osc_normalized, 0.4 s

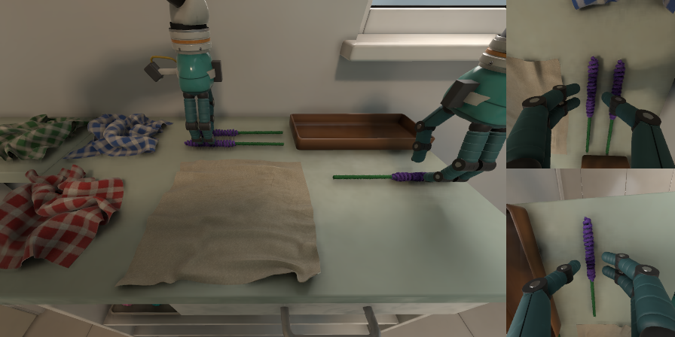R 434 -297 842, 1 0 -100, -100 1 -1, 31, tips 0 -24 146, 12 24 147, -12 25 147. L 541 95 840, -1 1 -100, 100 -1 -1, 31, tips 0 25 145, 12 -23 147, -12 -23 146. Base. Head 0 42. Camera 192 0 1049, 74 0 -67, 0 -100 0

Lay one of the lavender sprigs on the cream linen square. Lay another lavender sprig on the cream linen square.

[0.000, 0.000, -0.009, 0.000, 0.000, 0.000, 0.53, 0.000, -0.014, 0.000, 0.000, -0.006, 0.000, 0.000, -0.015, 0.000, 0.003, 0.000, -0.009, 0.000, 0.000, 0.000, 0.61, 0.000, -0.023, -0.003, 0.000, 0.025, -0.008, 0.000, 0.019, -0.008, 0.000, 0.000, 0.000, 0.000, 0.000]
